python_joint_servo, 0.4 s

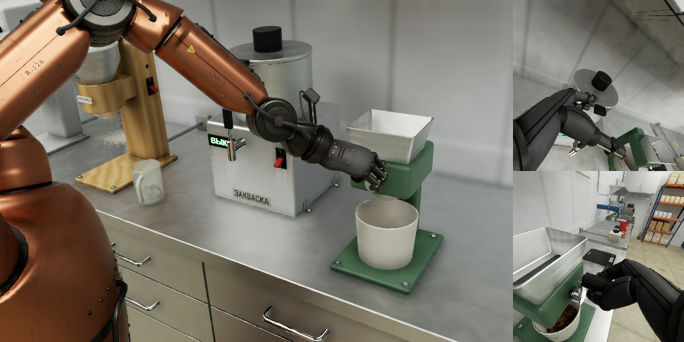R joints -47 67 -47 92 16 -10 74, 659 -7 249, 48 47 -74, 70 -72 -1, 11, tips 14 32 103, 18 55 105, 3 55 105, -11 55 103. L joints 17 -14 -21 142 -62 -30 116, 398 345 456, 79 -58 -22, -52 -81 26, 81, tips 13 10 103, 18 -89 104, 3 -89 105, -11 -90 102. Torso joints 320. Camera 358 -772 658, 12 89 -44, 98 -17 -8
right.servo_j([-0.812, 1.177, -0.823, 1.604, 0.276, -0.167, 1.287])
right.gripper.move(0.011)
right.move_thumb(0.014, 0.032, 0.103)
right.move_index(0.018, 0.055, 0.105)
right.move_middle(0.003, 0.055, 0.105)
right.move_ring(-0.011, 0.055, 0.103)
left.servo_j([0.302, -0.251, -0.373, 2.471, -1.076, -0.527, 2.031])
left.gripper.move(0.081)
left.move_thumb(0.013, 0.010, 0.103)
left.move_index(0.018, -0.089, 0.104)
left.move_middle(0.003, -0.089, 0.105)
left.move_ring(-0.011, -0.090, 0.102)
torso.move(0.320)

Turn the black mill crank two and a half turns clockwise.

right.servo_j([-0.820, 1.125, -0.817, 1.732, 0.194, -0.253, 1.337])
right.gripper.move(0.055)
right.move_thumb(0.012, 0.006, 0.104)
right.move_index(0.018, 0.073, 0.105)
right.move_middle(0.003, 0.073, 0.105)
right.move_ring(-0.011, 0.074, 0.102)
